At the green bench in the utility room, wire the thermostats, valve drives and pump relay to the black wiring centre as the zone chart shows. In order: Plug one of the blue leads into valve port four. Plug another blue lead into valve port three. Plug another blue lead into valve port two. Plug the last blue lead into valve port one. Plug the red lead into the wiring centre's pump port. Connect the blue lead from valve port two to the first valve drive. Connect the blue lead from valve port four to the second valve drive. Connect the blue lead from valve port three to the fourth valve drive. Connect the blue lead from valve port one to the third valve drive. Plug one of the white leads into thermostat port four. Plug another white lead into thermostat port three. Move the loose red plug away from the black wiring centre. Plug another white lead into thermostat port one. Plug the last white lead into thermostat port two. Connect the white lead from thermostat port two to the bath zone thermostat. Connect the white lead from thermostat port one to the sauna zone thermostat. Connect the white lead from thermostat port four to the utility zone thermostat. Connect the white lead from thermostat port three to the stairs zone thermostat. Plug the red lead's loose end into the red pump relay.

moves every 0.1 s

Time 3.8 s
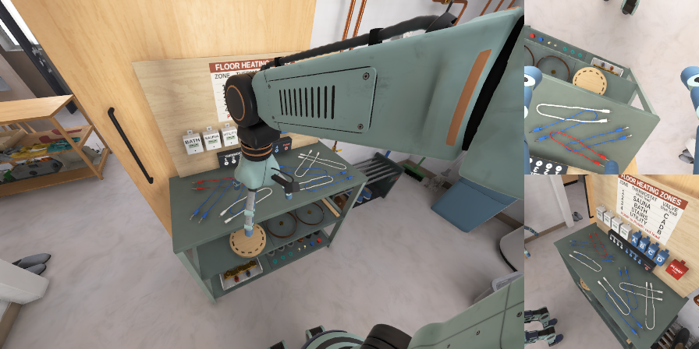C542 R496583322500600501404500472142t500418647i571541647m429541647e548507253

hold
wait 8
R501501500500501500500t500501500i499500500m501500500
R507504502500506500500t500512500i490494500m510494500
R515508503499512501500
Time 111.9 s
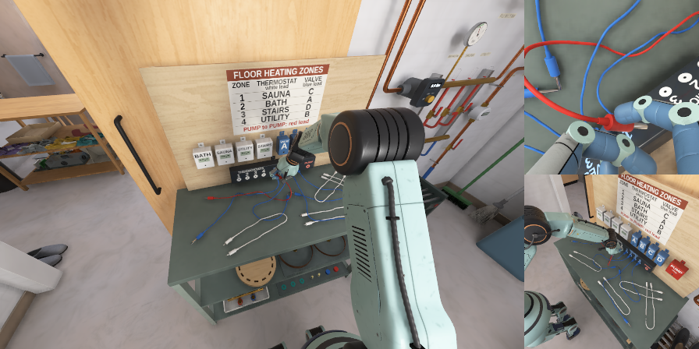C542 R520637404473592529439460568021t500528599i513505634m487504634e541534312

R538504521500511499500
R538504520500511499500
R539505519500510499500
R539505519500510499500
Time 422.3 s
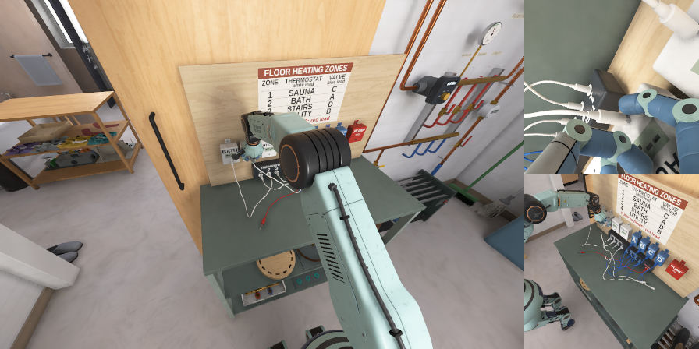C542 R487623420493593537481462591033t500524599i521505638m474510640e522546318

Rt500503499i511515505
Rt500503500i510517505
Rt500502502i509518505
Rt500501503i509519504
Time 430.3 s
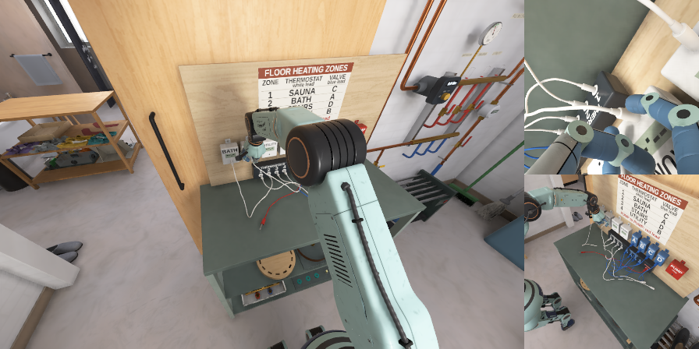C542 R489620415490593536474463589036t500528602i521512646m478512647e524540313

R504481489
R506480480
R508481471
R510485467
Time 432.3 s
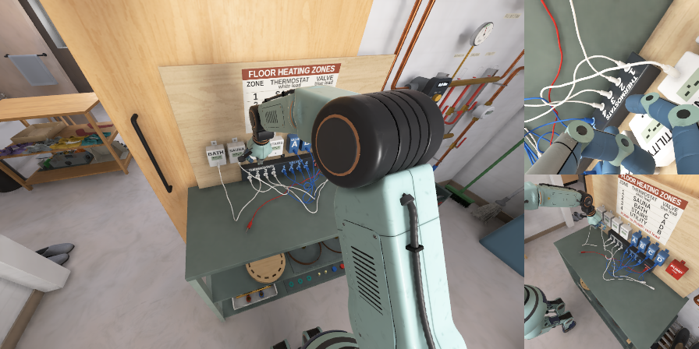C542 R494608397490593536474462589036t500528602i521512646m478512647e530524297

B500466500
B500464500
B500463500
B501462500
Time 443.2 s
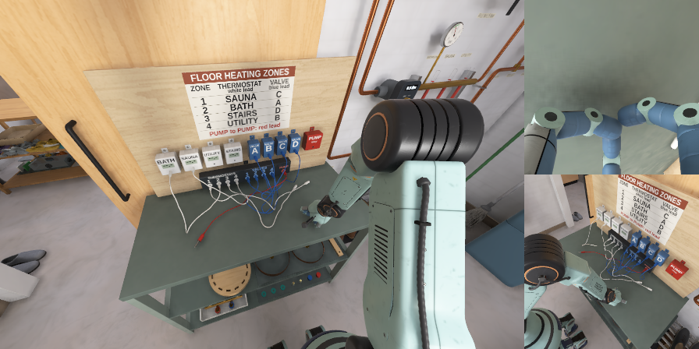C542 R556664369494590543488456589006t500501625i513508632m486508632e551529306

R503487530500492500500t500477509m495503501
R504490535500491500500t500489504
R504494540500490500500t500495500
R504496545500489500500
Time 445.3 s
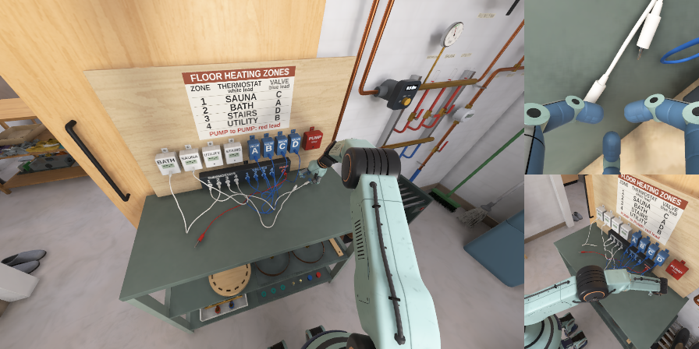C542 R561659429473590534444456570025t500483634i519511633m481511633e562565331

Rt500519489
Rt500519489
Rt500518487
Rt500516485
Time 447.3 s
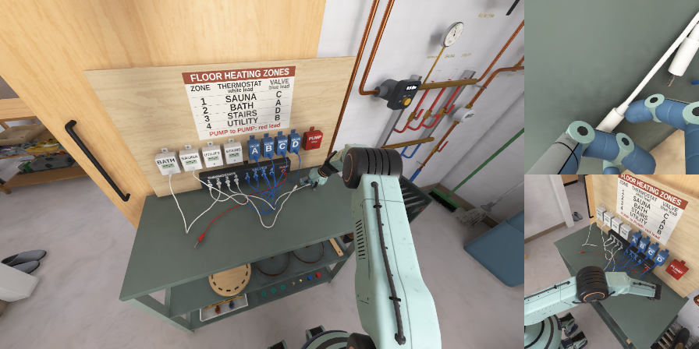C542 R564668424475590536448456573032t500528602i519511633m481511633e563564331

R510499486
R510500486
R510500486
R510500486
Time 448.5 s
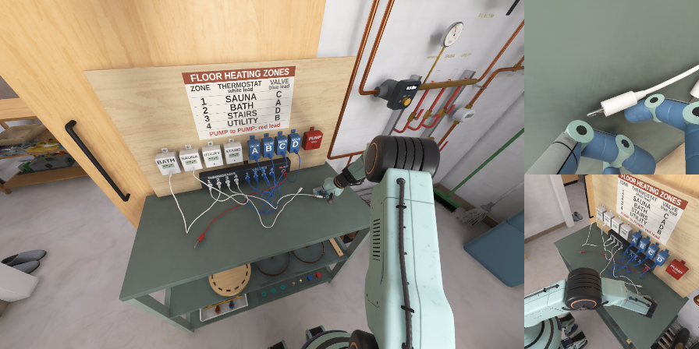C542 R577668404475590536448456573032t500528602i519511633m481511633e569553323

R505490493
R501483499
R500481500
R501482498
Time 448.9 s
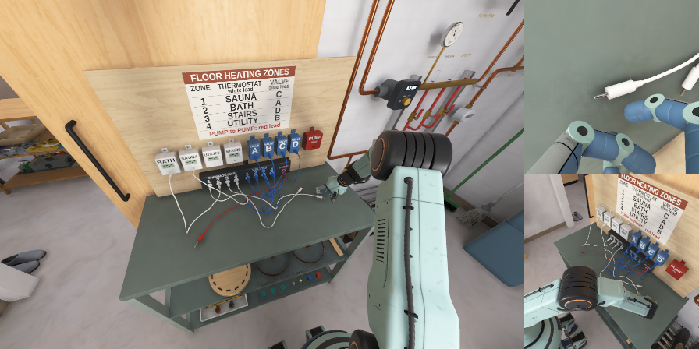C542 R578663403475590536448456573032t500528602i519511633m481511633e569548321

R502489498
hold
R500500500
hold
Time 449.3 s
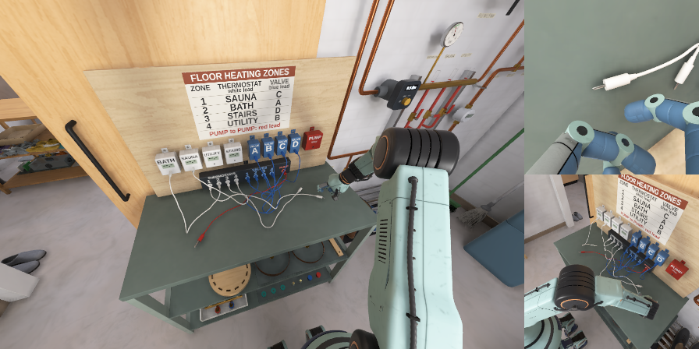C542 R579659402475590536448456573032t500528602i519511633m481511633e569546319

R499500500500501500500
R494500500500506500500
R488500500500512500500
R481500501500519500500
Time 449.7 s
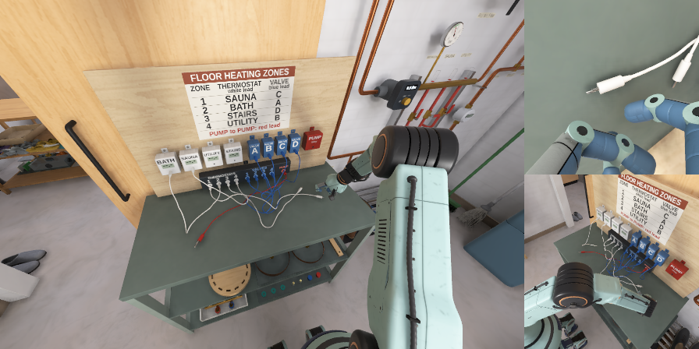C542 R576659402478590538455456578032t500528602i519511633m481511633e567545319

R476500501500525500500
R472500501500528500500
R472500501500527500500
R476501501500524499500
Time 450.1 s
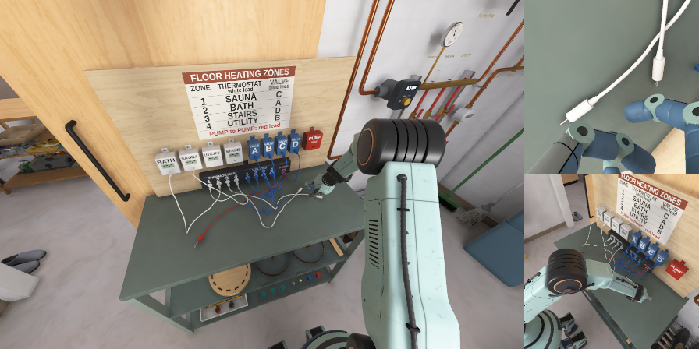C542 R567659403492590543484456588032t500528602i519511633m481511633e556541317

R482500502500520499500
R483500501500518500500
R483501501499517500500
R484501501500517500500
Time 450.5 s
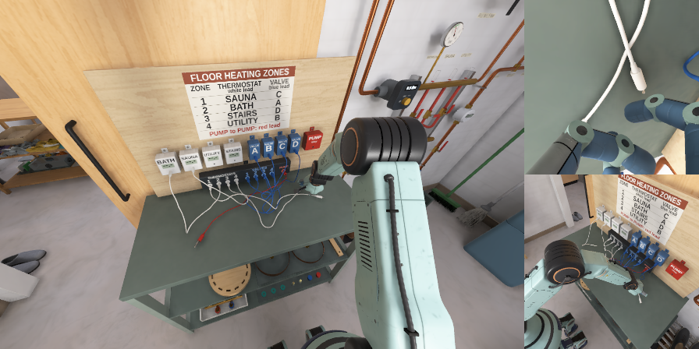C542 R558660404506590543512457589032t500528602i519511633m481511633e549540317

R484500502500518500500
R485500502500517500500
R486500502500516500500
R489499501501512500500
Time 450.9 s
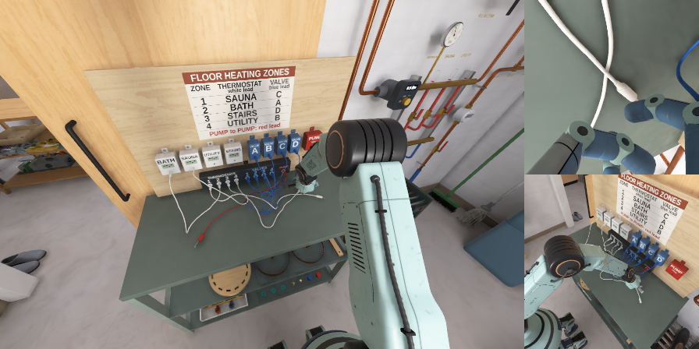C542 R552660404515590541531456584032t500528602i519511633m481511633e543541318

R495499501501506500500
hold
hold
R499504504499502499500
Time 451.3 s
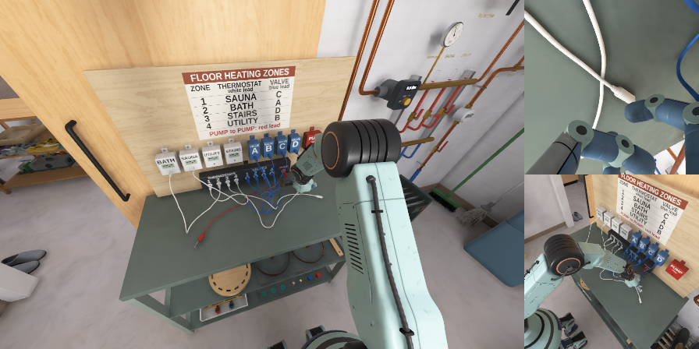C542 R550659405518590540538456581032t500528602i519511633m481511633e541542318

R497508509499503499500
R496512511499504500500
R497512511500504500500
R498512507500503500500
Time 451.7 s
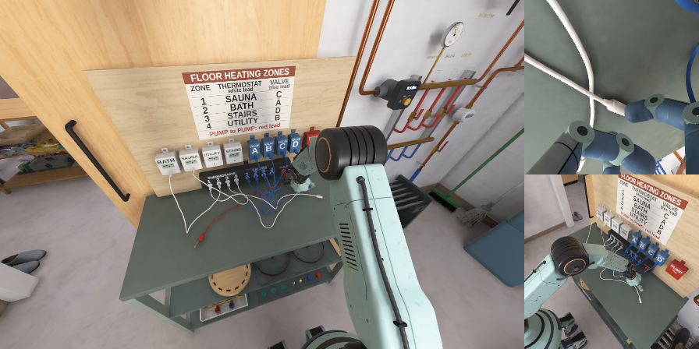C542 R549663408521590538542457580032t500528602i519511633m481511633e540547322

R499511504
R499510501
R500508501
R500505500
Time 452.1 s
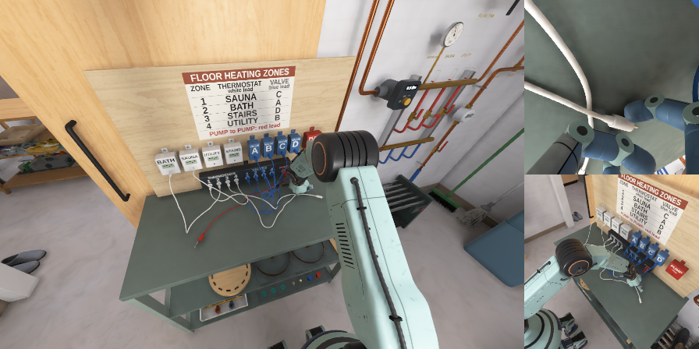C542 R549668410521590538544457579032t500528602i519511633m481511633e539551325

R500502500
hold
hold
Ri493496502m507496502
Rm507495500
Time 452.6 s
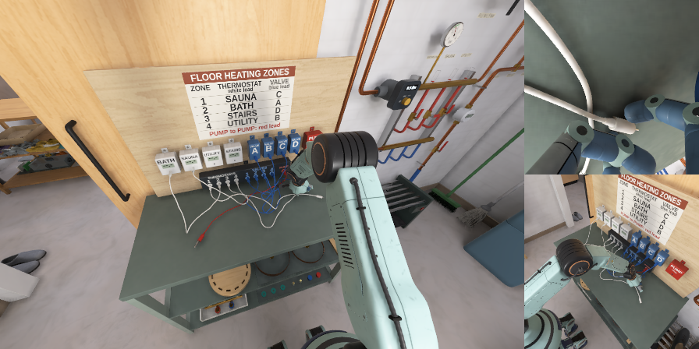C542 R549669410521590538543457579032t500528602i519511633m481511633e539551325

Rm506496502
Rm507495500
Rm508495499
Ri499498500m508494498
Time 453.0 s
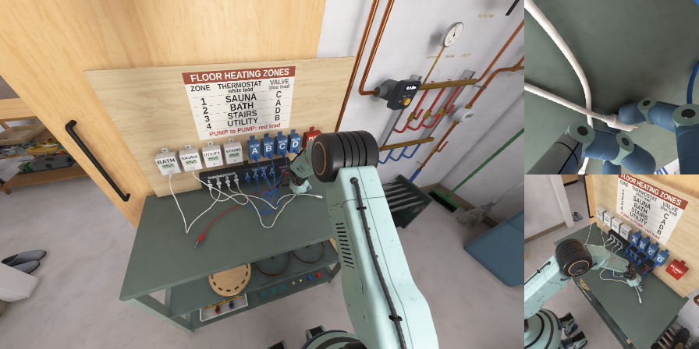C542 R549668410521590538543456579023t500528602i514509635m489507634e539551325

Rm506495498
Rt500500498
Rm504496498
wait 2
R500498497
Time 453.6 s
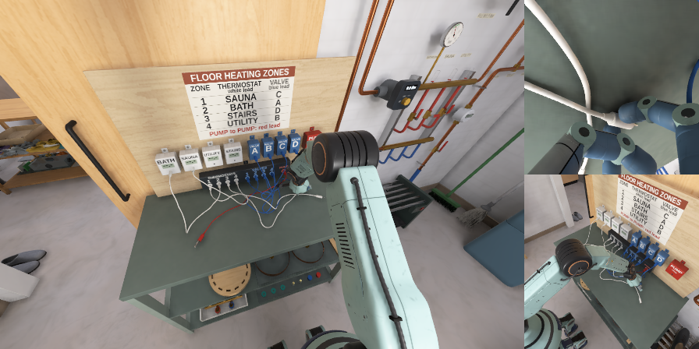C542 R549668410521590538543456579022t500528600i514508635m490506635e539550325

R501493493t500500501m504496499
R504489487i497500499m504498499
R506488482
R506488479t500500501m504499499
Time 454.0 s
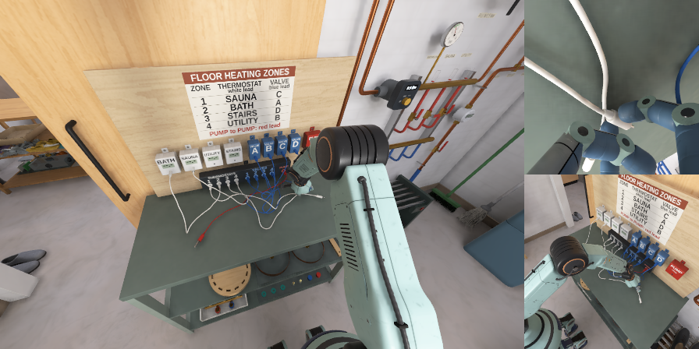C542 R550664405521590538543457579020t500528601i515508635m491503635e540545321

R506489478t500500501i497499499
R506492480t500500499m504499500
R505494484t500499498m504499500
R503496491
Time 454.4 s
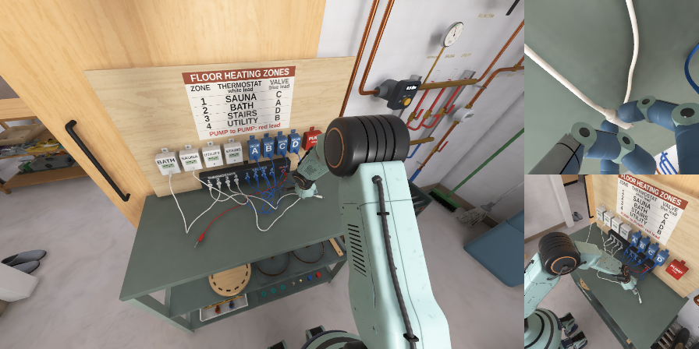C542 R553660396521590538543456579020t500528601i515507636m491502637e541538315

hold
hold
hold
R498494494500499500500
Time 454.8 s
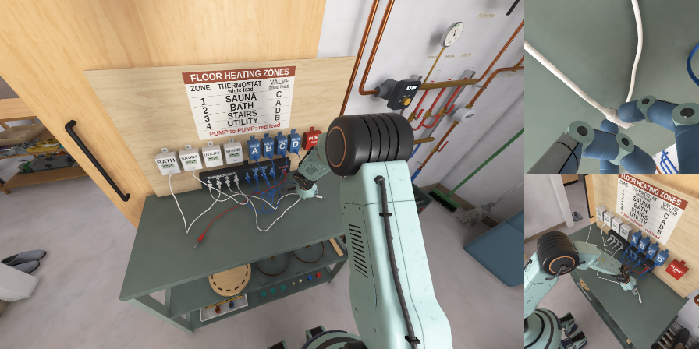C542 R553660396521590538543457579019t500527600i515507636m492502637e542538315

R496487486500497500500
R494479478500496500500
R492474473499494500500
R490472470499493500500
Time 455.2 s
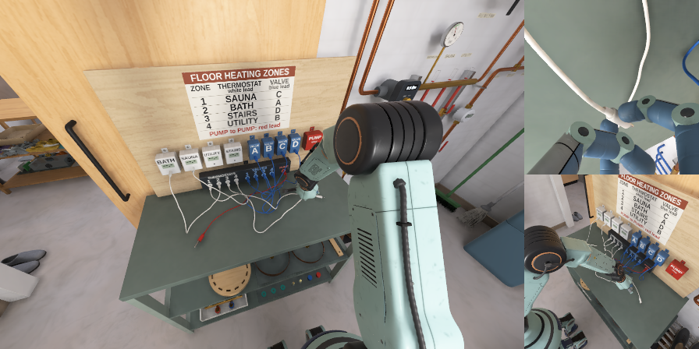C542 R550651387519590539538457582019t500527600i515507636m492502637e541529306

R488472470499493501500
R483473471499493501500
R479475473499493500500
R473478477498493500500
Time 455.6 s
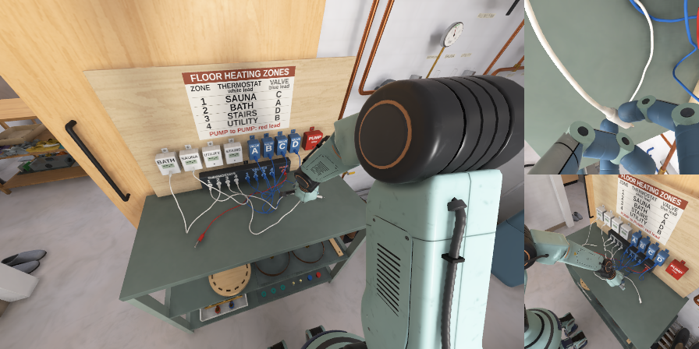C542 R543639375514590540530457585019t500527600i515507636m492502637e541519291

R467480481498493500500
R463483484499493500500
R461486487499493501500
R461487488499493501500
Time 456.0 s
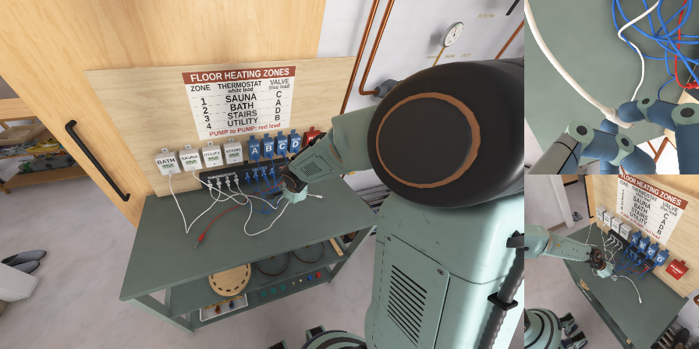C542 R528631367510591541520458588019t500527600i515507636m492502637e538514282

R460486488499493501500
R460487490499493501500
R460488493499493500500
R460489498498493500500
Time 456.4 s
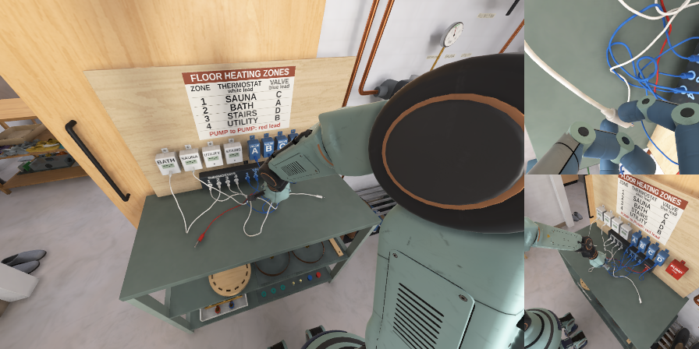C542 R510626363506591541511459590019t500527600i515507636m492502637e536513278

R460491503498493501500
R460493511499493501500
R461494516500493500500
R462496521499493500500
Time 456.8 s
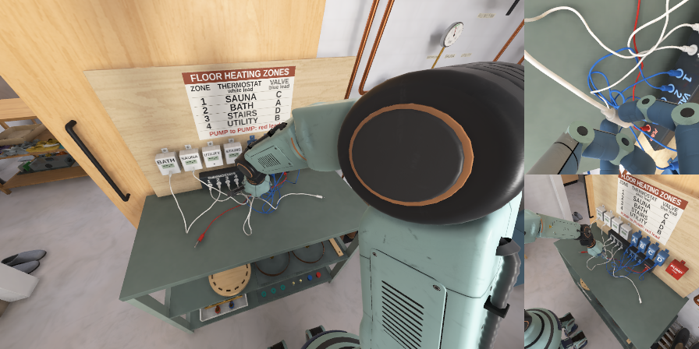C542 R493622367502592539502460592019t500527600i515507636m492502637e530516282

R464497523499493501500
R465498524500493501500
R465497524500493501500
R464497524500493501500
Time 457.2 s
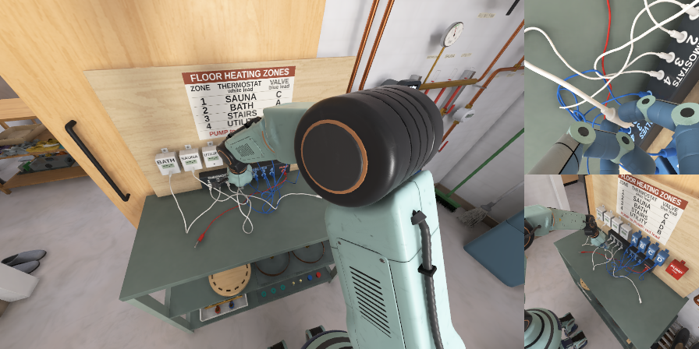C542 R479621376498592538494462592019t500527600i515507636m492502637e522522290

R464497524500493500500
R464498524500493500500
R465498525500493501500
R465498524500493501500
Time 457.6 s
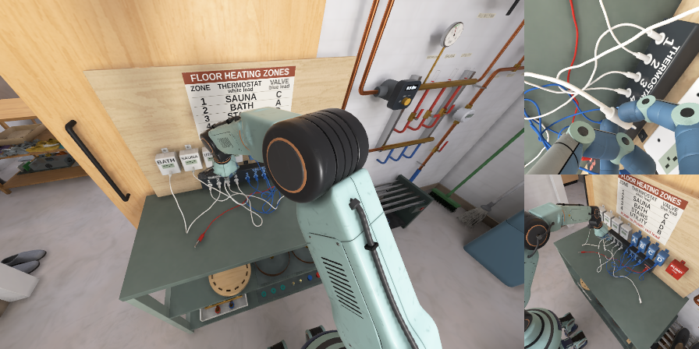C542 R463620387494593537484463591019t500527600i515507636m492502637e514532299

R466499523500494500500
R469502522500494500500
R473505520500495501500
R483511514500497501500
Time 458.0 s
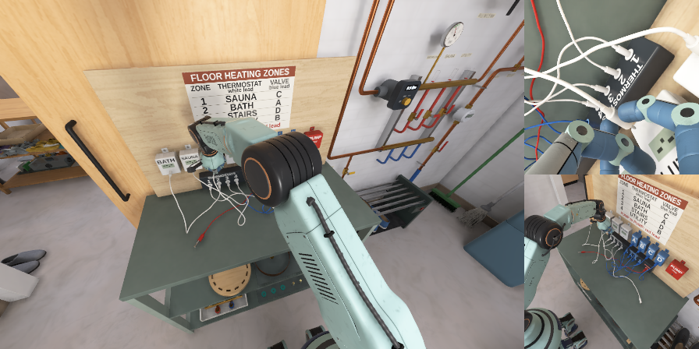C542 R448620398491593535475464590019t500527600i515507636m492502637e505545308

R493516507
R499511503
hold
R500500500
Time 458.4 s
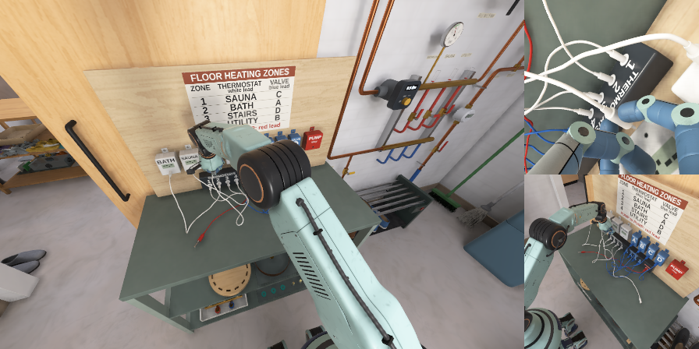C542 R446625400490593535474464590019t500527600i515507636m492502637e504549310

hold
hold
hold
hold
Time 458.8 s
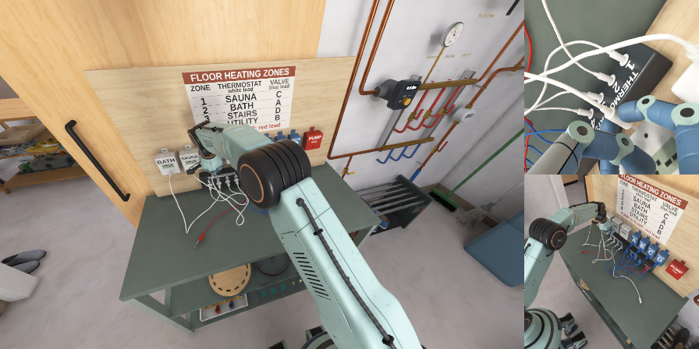C542 R446625400490593535474463589019t500527600i515507636m492502637e504549310

R502498503501494500500
R504497506501489500500
R505497508501487500500
R503497507500488500500
